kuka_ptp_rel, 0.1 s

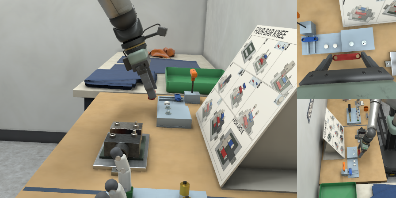R joints 72 45 48 92 -64 57 -90, 468 -454 74, 1 -40 -92, -100 0 -1, 93. Torso joints 405. Camera -444 -470 282, 97 3 -25, 4 -100 4

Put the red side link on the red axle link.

PTP_REL {A1 2.91, A2 -2.90, A3 0.33, A4 4.53, A5 0.54, A6 -2.37, A7 0.17}
GRIP(88.1)
